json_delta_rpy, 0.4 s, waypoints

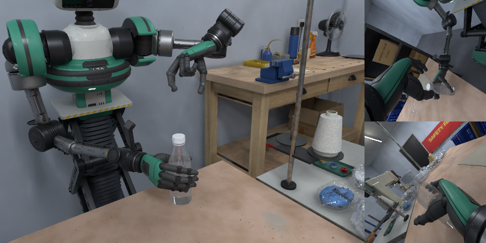R 565 84 103, 46 88 -10, 89 -45 10, 93, tips 15 -6 124, 21 104 125, 4 100 125, -12 101 122, -27 101 104. L 478 142 294, 22 -28 -93, 40 90 -18, 60, tips 15 -9 125, 23 -84 126, 6 -84 125, -10 -40 66, -21 -39 59. Camera 1102 -283 474, -79 51 -35, 55 83 -3

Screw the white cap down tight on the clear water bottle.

{"right": {"position": {"x": -30.4, "y": -63.8, "z": 10.0}, "rotation": {"roll": 0.1, "pitch": 0.0, "yaw": 0.1}, "grip": 1.00, "thumb": {"thumb_x": 0.3, "thumb_y": -6.3, "thumb_z": -0.8}, "index": {"index_x": 0.8, "index_y": 2.6, "index_z": -1.1}, "middle": {"middle_x": 0.0, "middle_y": 6.7, "middle_z": -0.1}, "ring": {"ring_x": 0.0, "ring_y": 6.0, "ring_z": -1.0}, "little": {"little_x": -0.9, "little_y": 3.4, "little_z": -2.1}}, "left": {"position": {"x": 0.4, "y": -0.8, "z": -0.2}, "thumb": {"thumb_x": -0.1, "thumb_y": -0.1, "thumb_z": 0.0}, "index": {"index_x": 0.0, "index_y": -0.2, "index_z": 0.0}, "middle": {"middle_x": -0.3, "middle_y": 0.1, "middle_z": 0.1}, "ring": {"ring_x": -0.1, "ring_y": 0.1, "ring_z": 0.0}, "little": {"little_x": 0.3, "little_y": -0.1, "little_z": 0.0}}}
